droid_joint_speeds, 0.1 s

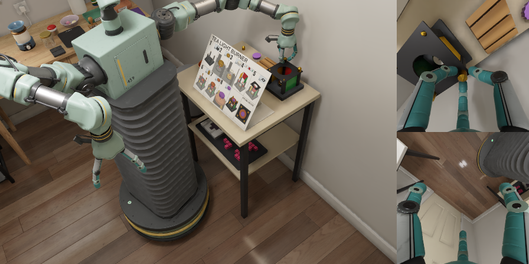R joints -17 137 15 116 -72 78 99, 389 -345 392, 0 0 -100, 0 100 0, 142, tips 0 -82 147, 71 41 147, -71 41 147. L joints 71 82 -89 64 -110 87 112, 359 692 130, -1 0 -100, -91 41 1, 25, tips 0 21 147, 18 -10 147, -18 -10 147. Torso joints 448. Base. Camera 1050 -594 1235, -49 45 -75, 75 65 -10

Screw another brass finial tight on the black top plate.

[0.00, 0.00, 0.00, 0.00, 0.00, 0.00, 0.00, 0.00, 0.000, 0.000, 0.000, 0.000, 0.000, 0.000, 0.000, 0.000, 0.000, -0.11, 0.00, 0.14, 0.00, -0.03, 0.02, 1.96, 0.82, 0.000, 0.000, 0.000, 0.000, 0.000, 0.000, 0.000, 0.000, 0.000, 0.000, 0.000, 0.000, 0.00]
